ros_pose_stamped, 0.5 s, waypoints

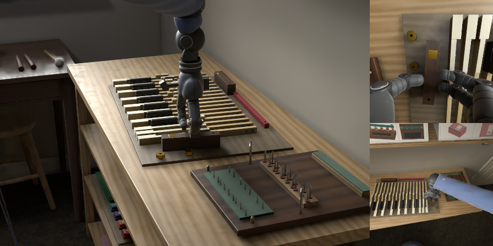R 705 -397 57, 0 0 -100, 16 99 0, 31, tips 0 -27 159, 15 26 160, -15 26 160. Base. Camera 173 -1884 714, 30 88 -37, 94 -33 -1
pose: {position: {x: 0.7053, y: -0.3973, z: 0.0565}, orientation: {x: 0.080, y: 0.997, z: -0.001, w: 0.000}}
gripper: {position: 0.0311}
thumb: {thumb_x: 0.0000, thumb_y: -0.0274, thumb_z: 0.1589}
index: {index_x: 0.0152, index_y: 0.0262, index_z: 0.1600}
middle: {middle_x: -0.0152, middle_y: 0.0262, middle_z: 0.1600}
base: {forward: 0.0000, left: 0.0000, turn_left: 0.000}

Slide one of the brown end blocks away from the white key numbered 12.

pose: {position: {x: 0.7042, y: -0.3984, z: 0.0471}, orientation: {x: 0.091, y: 0.996, z: -0.001, w: 0.002}}
gripper: {position: 0.0292}
thumb: {thumb_x: 0.0000, thumb_y: -0.0258, thumb_z: 0.1589}
index: {index_x: 0.0152, index_y: 0.0243, index_z: 0.1600}
middle: {middle_x: -0.0152, middle_y: 0.0243, middle_z: 0.1600}
